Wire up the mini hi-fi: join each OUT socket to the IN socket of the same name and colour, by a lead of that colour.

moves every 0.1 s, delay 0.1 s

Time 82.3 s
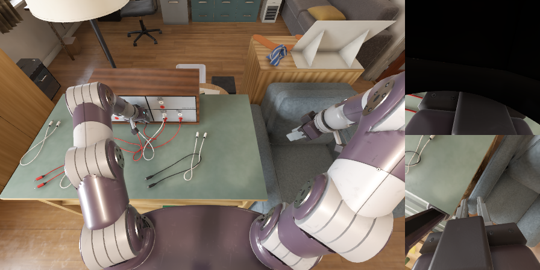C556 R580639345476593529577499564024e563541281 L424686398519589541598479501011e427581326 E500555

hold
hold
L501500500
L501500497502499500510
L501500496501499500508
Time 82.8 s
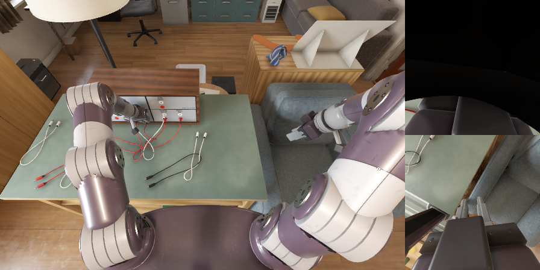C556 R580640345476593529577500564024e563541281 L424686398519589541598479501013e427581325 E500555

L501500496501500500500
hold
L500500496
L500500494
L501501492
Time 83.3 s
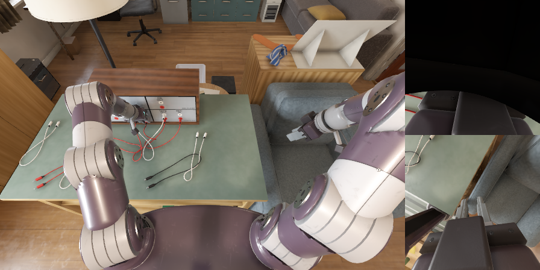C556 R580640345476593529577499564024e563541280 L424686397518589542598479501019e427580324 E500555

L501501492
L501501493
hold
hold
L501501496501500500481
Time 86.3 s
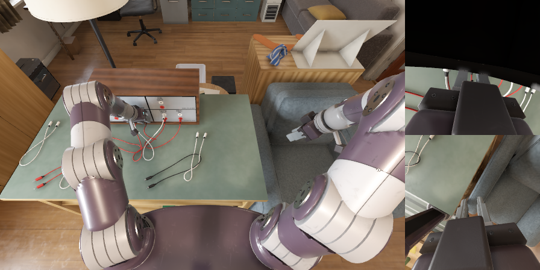C556 R579640344478593528578500563024e561541279 L423684395518589542598479502024e427577322 E500555

R469512493493508495500 L495468473500503500500
R459516494491511495500 L494459468500507502500
R452518496491513495500 L494455466499512504500
R448519500493513496500 L493459461499517505500
R447520505494513497500 L491465456499519505500
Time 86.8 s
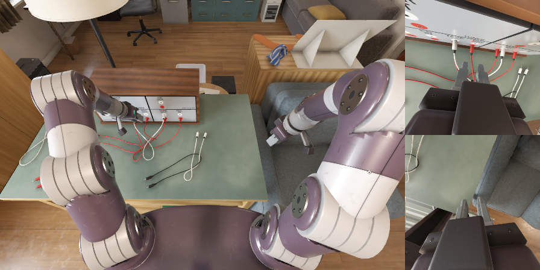C556 R558648343492598517588499547024e550539284 L420663381519590539598484489024e427558307 E500555

R446520509496514499500 L490469452500519505500
R447520513499514500500 L489471450500519505500
R448520516501513501500 L489471449500519506500
R449520519503513502500 L490473450500519506500
R451520521505513502500 L492478459500518505500
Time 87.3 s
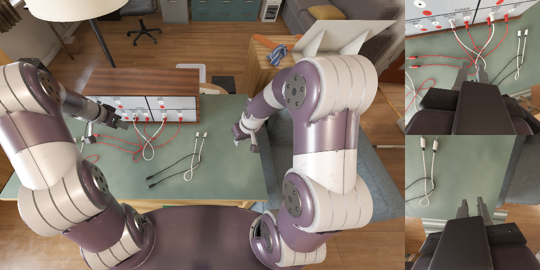C556 R530659350497599514597499524024e536546297 L415646357522591534590494456024e429543287 E500555

R452520524507513502500 L494484469500516504500
R453521526508512502500 L496490480500512503500
R456522527509511501500 L498495488500508502500
R458524528511511500500 L500498493500505501500
R461524527512511500500 L500499495500503500500
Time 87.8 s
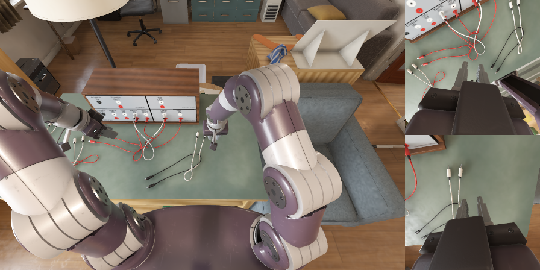C556 R504669364500596527600499501024e519560306 L412639345524592530578500437024e431540280 E500555

R469523523511509500500
R478521517509506500500
R488517511507504500500 L502501498
R495513506
R500510501502501500500
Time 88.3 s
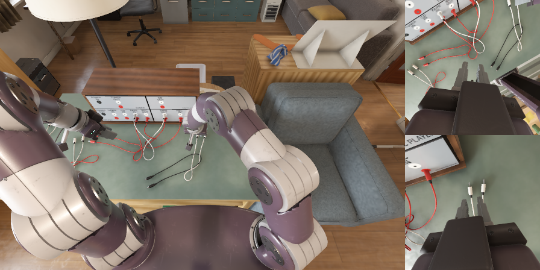C556 R490680375505591540599499489024e511574309 L412639345524592529577500436024e431540280 E500555

R502506499
hold
hold
hold
R503508501501502500500
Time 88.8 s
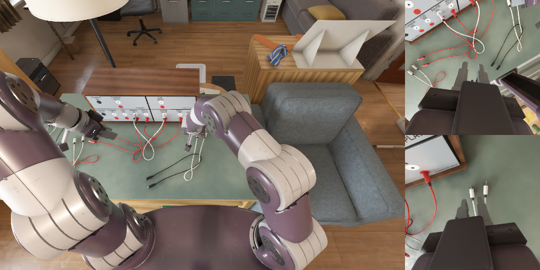C556 R490682376505591541599500488024e510575309 L412639345525592529577500436024e431540280 E500555

R503516506501503500500
R503520508
R503519507
R503515503501501501500
R503510499
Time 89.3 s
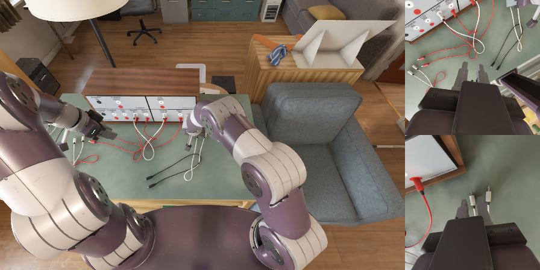C556 R490691381506591541599500485024e509584313 L412639345524592529577500436024e431540280 E500555

R502507497
R502506496
R502504496
R502504496
hold
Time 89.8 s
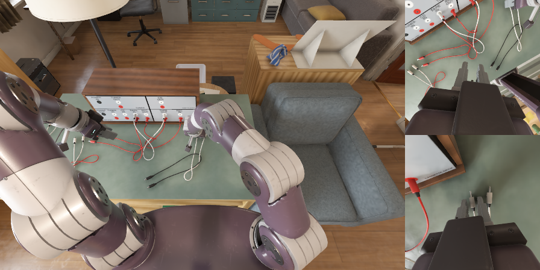C556 R490692381506591542599500485024e509586314 L412639345525592529577500436024e430540280 E500555

hold
R502502496
R501500495
R501501495
R501503495500500500476
hold
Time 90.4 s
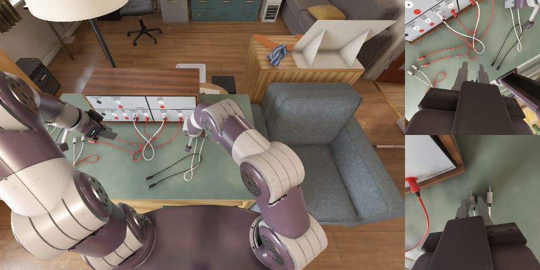C556 R490692381506591542599500485023e509586314 L412639345524592529577500436024e430540280 E500555

hold
hold
R502502496
R502494496
R502483496
R498470496
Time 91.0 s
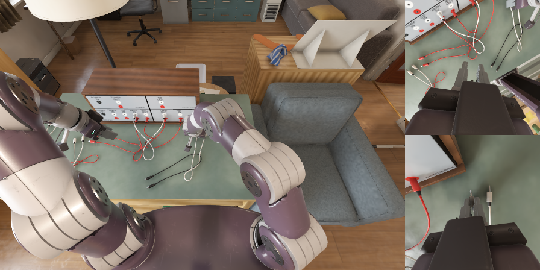C556 R490689380506591542599500485011e510583313 L412639345525592529577500436024e431540280 E500555

R492462495500498500500
R478460491500495500500
R464463490500493499500
R457476498500492499500 L500500498
R459493508500492500500
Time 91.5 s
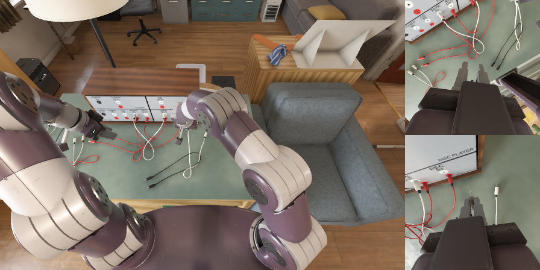C556 R475670379503591542600500494011e505572308 L412639345524592529577500436024e430540280 E500555

R474508518500494500500
R490515523
R499513520501499501500
R502508514
R503504507
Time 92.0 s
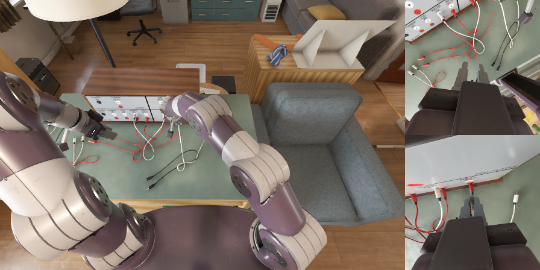C556 R468675389500591542600500500011e502583314 L412639345524592529577500436024e431540279 E500555

R502501502
R502500500
hold
hold
hold
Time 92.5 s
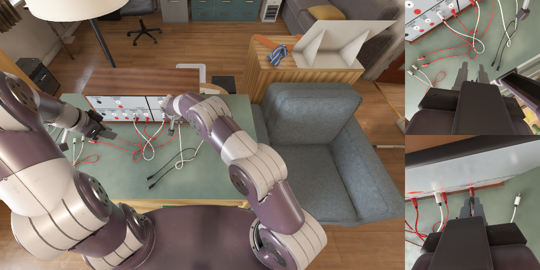C556 R468675391500591542600500500011e502584315 L412639345525592529577500436024e431540280 E500555

R503500499
R503500501
R503501502
R503500502
R502499501
R502500501
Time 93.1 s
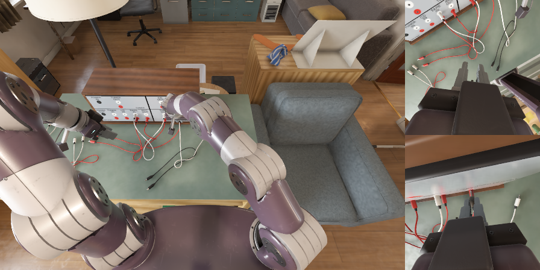C556 R468675393500591542600500500011e502586316 L412639345525592529577500436024e431540280 E500555

R502500500
R503500500
hold
hold
hold
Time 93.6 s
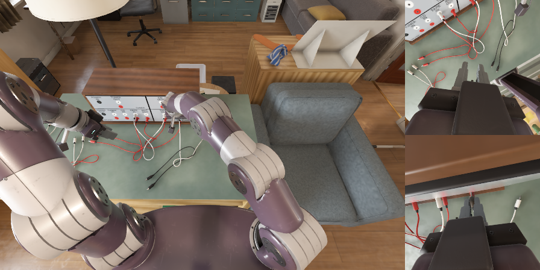C556 R468675395500591542600500500011e502587317 L412639345525592529577500436024e431540280 E500555

R503500501
R503500504
R503500507
R503500507
R502499508
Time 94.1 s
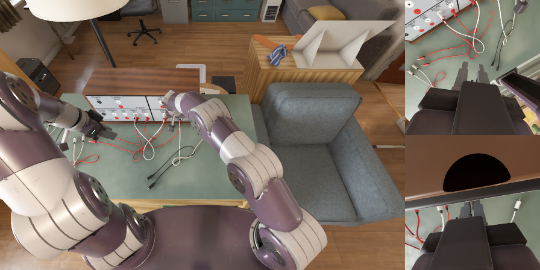C556 R468676397500591541600500500011e502589319 L412639345525592529577500436024e431540281 E500555

R502499507
R503499504
hold
R503499501
R503500498
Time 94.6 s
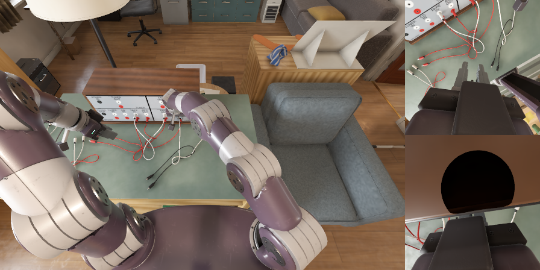C556 R468676398500591541600500500011e502590319 L412639345525592529577500436024e431540281 E500555

R503500496
hold
R503499496
hold
hold
R503499496501500500513
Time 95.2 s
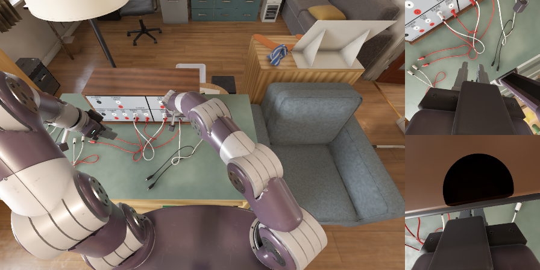C556 R468676397500591542600500500011e502589317 L412639345525592529577500436024e431540280 E500555

hold
R502500496
hold
R502497495
R503492492
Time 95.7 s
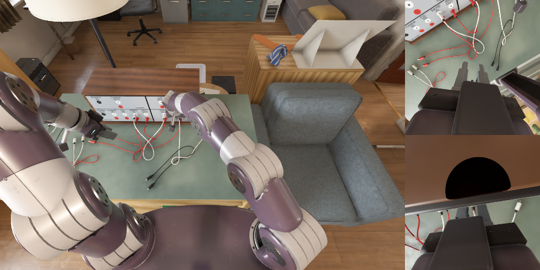C556 R468676397500591542600500500024e502588317 L412639345525592529577500436024e431540280 E500555

R504484486500501500500
R506477479499502500500
R515477477500505500500
R530484479500511499500
R543495484500515499500
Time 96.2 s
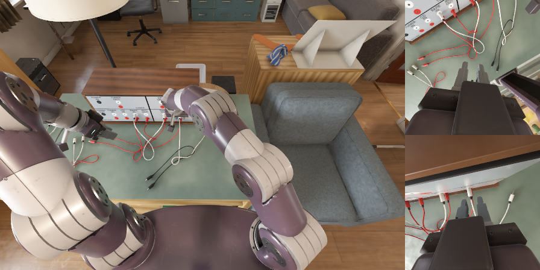C556 R472666389501590543600501495024e506574311 L412639345525592529577500436024e431540280 E500555

R549505491500517499500
R549513496500517500500
R548520498500517500500
R540524497500514499500
R528526496500510499500
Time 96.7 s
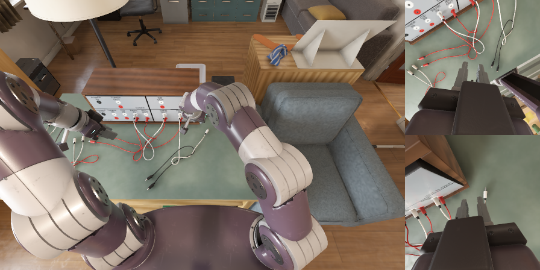C556 R496672387513591540594501466024e513573313 L412639345525592529577500436024e430540280 E500555

R516524497500506499500
R508519497
R503513497
R502507497
hold
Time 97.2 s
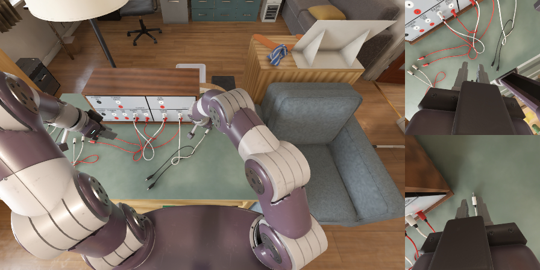C556 R502682386517591538591500459024e514579316 L412639345525592529577500436024e431540280 E500555

hold
hold
R502508496500502500500
R502516495500503500500
R502520495501503500500
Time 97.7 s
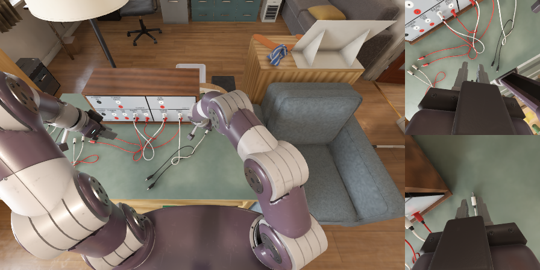C556 R502684386518591538591500458024e513580316 L412639345524592529577500436024e431540280 E500555

R501519495501502500500
R501514496
R502509496
R502506497
R502506497
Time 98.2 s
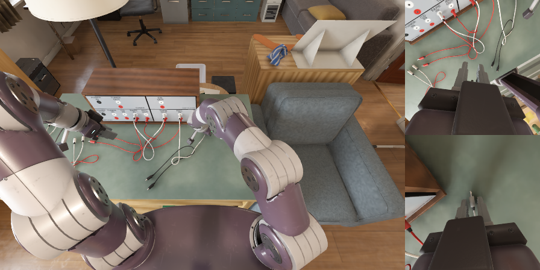C556 R502692385519591538590500456024e512587317 L412639345524592529577500436024e431540280 E500555

hold
R502504497
hold
hold
R502504497500500500477
hold
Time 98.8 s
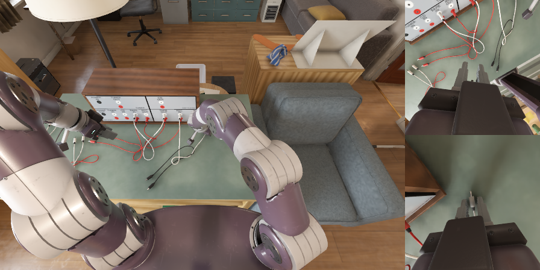C556 R502692386518591538590500456022e512588318 L412639345525592529577500436024e430540280 E500555

hold
hold
R501503497
R501496497
R501486497
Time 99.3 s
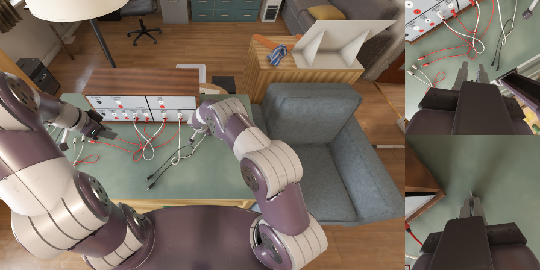C556 R502692385518591538590500456011e512587317 L412639345525592529577500436024e430540280 E500555

R501473495501498500500
R501464491500496500500
R499460485500492500500
R497460479500486499500
R496464474499482499500
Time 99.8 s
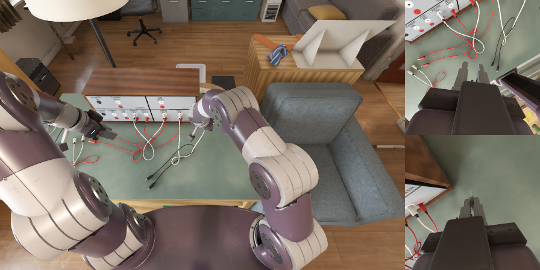C556 R500673380513590541595501468011e515570309 L412639345525592529577500436024e430540280 E500555

R496469471499481499500
R497478473499483500500
R498485477499486500500
R498492483500490500500
R499497488500493500500
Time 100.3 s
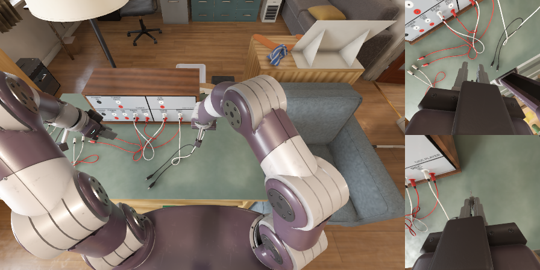C556 R498662369501590543600501496011e520557299 L412639345525592529577500436024e430540280 E500555

R500501492
R500503495500498500500
hold
hold
R502502496
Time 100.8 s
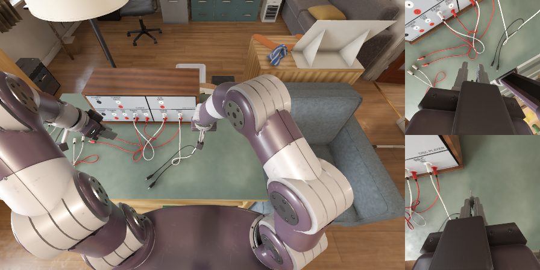C556 R498662368499591542600500501011e520557298 L412639345525592529577500436024e430540280 E500555

hold
hold
B500506500
B499516500
L498501498500500500500 B498528500
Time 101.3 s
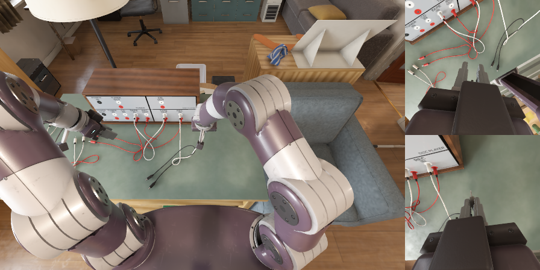C556 R497662368499591542600501501011e519557298 L412639345524593529577500436024e430540280 E500555

B497539500
B496548500
B496555500
B496560499
B495563499
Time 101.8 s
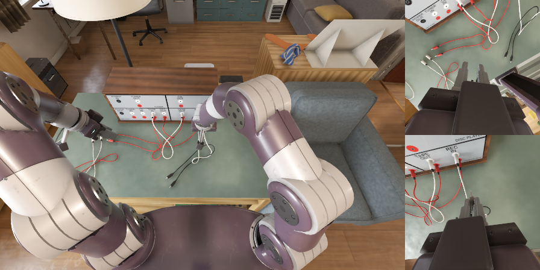C556 R498662368499591542600501501011e523557299 L412639345524593529577500436024e433540280 E500555

B495564500
B496563500
B496560500
B496553500
B496546500
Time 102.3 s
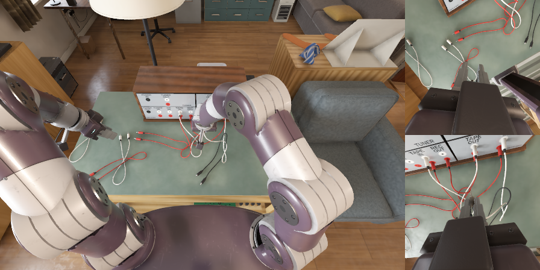C556 R499662368500591542600500500011e521557298 L413639345525592529577500436024e432540280 E500555

B497537500
B498526500
B499515500
hold
hold
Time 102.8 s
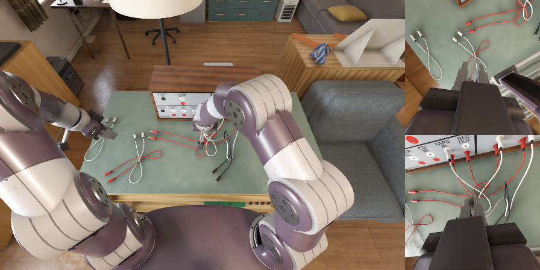C556 R499662368500591542600500500011e522557299 L413639345525592529577500436024e433540280 E500555

hold
hold
hold
hold
hold
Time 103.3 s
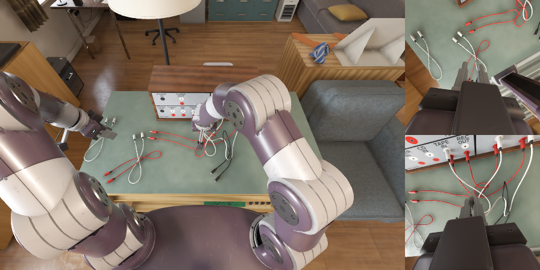C556 R498662368500591542600500500011e520557298 L412639345524592529577500436024e431540280 E500555

hold
hold
hold
L501501498
R501503499
R502506504
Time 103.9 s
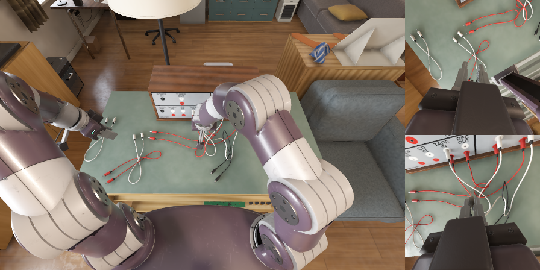C556 R498662368499591542600500501011e520557299 L412639345524593529577500436024e431540280 E500555

R502511511
R502516519
R502520528
R502522536
R503521537
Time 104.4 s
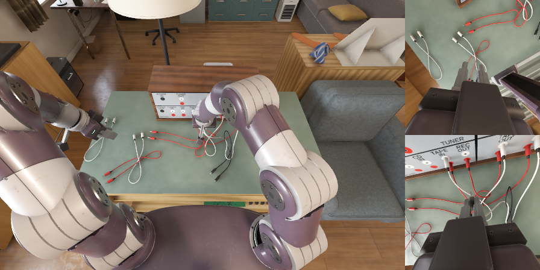C556 R498668378500591542600500500011e519563307 L412639345524593529577500436024e431540280 E500555

R502516532502500500500
R502510524
R501504516
R501501509
R501500504
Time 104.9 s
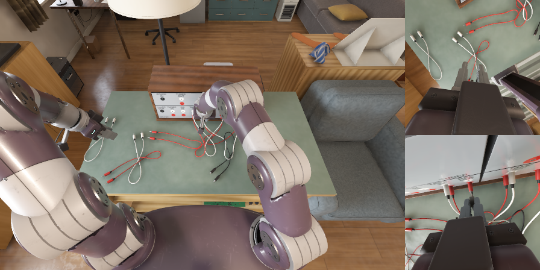C556 R498675395500591542600500501011e518575319 L412639345524593529577500436024e431540280 E500555

hold
hold
hold
R501501501
R501501505
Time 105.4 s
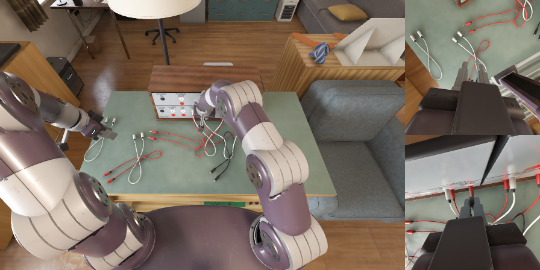C556 R498675397500590543600500501011e518576319 L412639345524593529577500436024e431540280 E500555

R501501505
R502501503
R501500501
R501499500
R501500500
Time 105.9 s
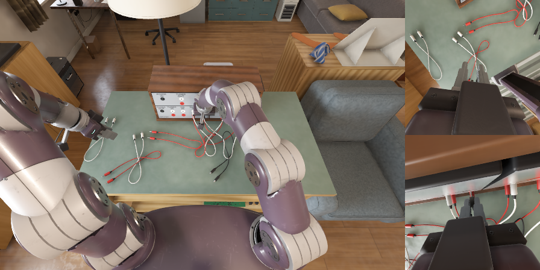C556 R498676400500590543600500500011e518578321 L412639345524593529577500436024e431540280 E500555

R502500501
hold
hold
R501500502
R501500506
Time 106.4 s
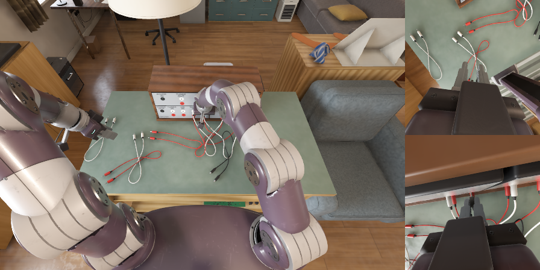C556 R498676401500591542600500501011e518578321 L412639345524593529577500436024e431540280 E500555

R502500508
R502499508
R501499509
R501499508
hold
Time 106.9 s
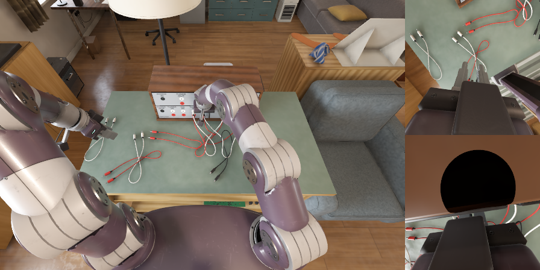C556 R498676404500591541600500500011e518581324 L412639345524592529577500436024e431540281 E500555

hold
R502499502
R502499499
R501499498
R501499497
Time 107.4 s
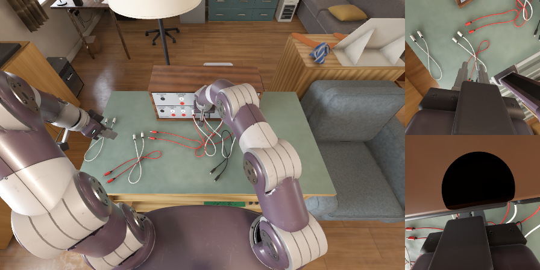C556 R498676403500591542600500500011e518580322 L412639345524593529577500436024e431540280 E500555

hold
hold
R502499497501500500513
hold
hold
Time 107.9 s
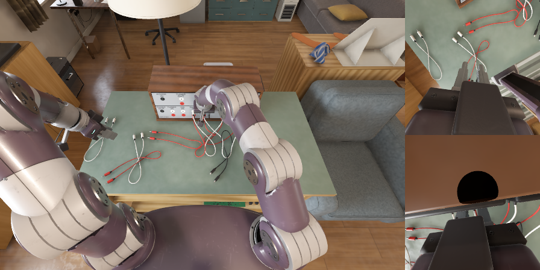C556 R498675403500590543600500501024e518580322 L412639345524593529577500436024e431540280 E500555

hold
R501497495
R501491492
R500482486500499500500
R499472479500496500500
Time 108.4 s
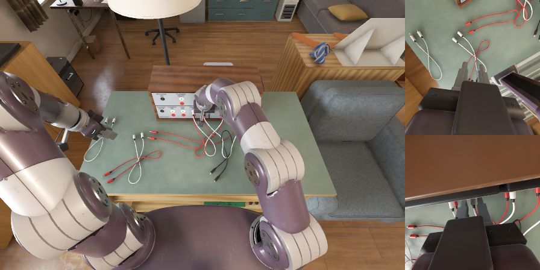C556 R498671400499590543600500501024e519575319 L412639345524593529577500436024e431540280 E500555

R495464476500491499500
R490459477500484499500
R486460481500479500500
R483464485499475500500
R482473487499473500500
